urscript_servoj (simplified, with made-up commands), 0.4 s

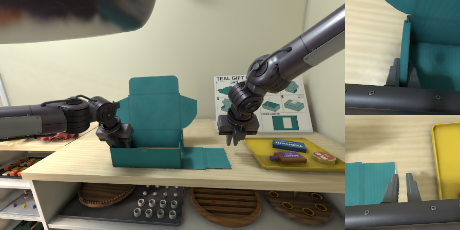R joints 57 66 -99 106 -19 -37 105, 490 -281 53, 55 1 -84, 1 -100 0, 13. L joints -1 22 -37 101 11 -61 33, 486 121 30, 54 1 -84, 1 -100 0, 8. Torso joints 886. Base. Camera -59 -157 304, 95 14 -26, 13 -99 -5
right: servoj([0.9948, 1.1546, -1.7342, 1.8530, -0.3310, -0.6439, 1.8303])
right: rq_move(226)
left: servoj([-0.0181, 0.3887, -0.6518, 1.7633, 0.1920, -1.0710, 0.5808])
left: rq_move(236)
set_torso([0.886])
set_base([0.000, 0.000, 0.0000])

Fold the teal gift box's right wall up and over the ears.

right: servoj([0.9401, 1.1055, -1.7564, 1.7774, -0.2380, -0.6313, 1.7907])
right: rq_move(254)
left: servoj([-0.0132, 0.3947, -0.6788, 1.7440, 0.2198, -1.0451, 0.5844])
left: rq_move(255)
set_base([0.000, 0.000, 0.0001])
